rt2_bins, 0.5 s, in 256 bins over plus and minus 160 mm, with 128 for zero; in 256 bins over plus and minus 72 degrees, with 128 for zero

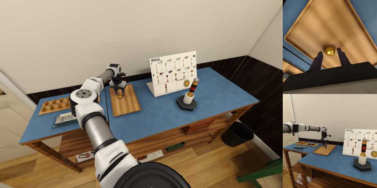R 813 325 36, -1 -1 -100, 1 -100 1, 47. Base. Head 13 44. Camera 250 19 632, 70 16 -69, 23 -97 0

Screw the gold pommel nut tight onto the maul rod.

0 128 128 120 128 128 128 239 128 128 128 128 128
